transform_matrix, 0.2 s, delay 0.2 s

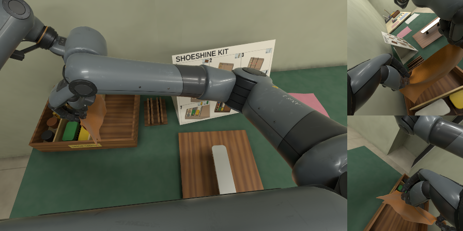R 393 236 254, 0 -1 -100, -3 100 -1, 0, tips 17 44 121, 24 57 124, 6 54 123, -14 43 57. L 564 243 244, 0 1 -100, -4 100 1, 0, tips 18 -43 122, 24 -57 125, 6 -54 124, -14 -43 57. Base. Head -6 58. Camera 118 -6 660, 52 -5 -85, -10 -100 0
right matrix: -1.000 -0.032 0.000 0.393 -0.032 0.999 -0.015 0.236 0.000 -0.015 -1.000 0.254; gripper: 0.000; thumb: 0.017 0.044 0.121; index: 0.024 0.057 0.124; middle: 0.006 0.054 0.123; ring: -0.014 0.043 0.057
left matrix: -0.999 -0.035 0.000 0.564 -0.035 0.999 0.006 0.243 0.000 0.006 -1.000 0.244; gripper: 0.000; thumb: 0.018 -0.043 0.122; index: 0.024 -0.057 0.125; middle: 0.006 -0.054 0.124; ring: -0.014 -0.043 0.057
base: 0.000 0.000 0.000
head: -0.099 1.018

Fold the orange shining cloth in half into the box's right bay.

right matrix: -1.000 -0.001 -0.003 0.412 -0.001 1.000 -0.005 0.207 0.003 -0.005 -1.000 0.258; thumb: 0.020 0.062 0.113; index: 0.023 0.045 0.119; middle: 0.006 0.046 0.119; ring: -0.013 0.043 0.056
left matrix: -1.000 -0.008 0.002 0.583 -0.008 1.000 0.005 0.210 -0.002 0.005 -1.000 0.241; thumb: 0.020 -0.063 0.113; index: 0.023 -0.043 0.119; middle: 0.006 -0.044 0.119; ring: -0.013 -0.043 0.057
head: -0.096 1.018
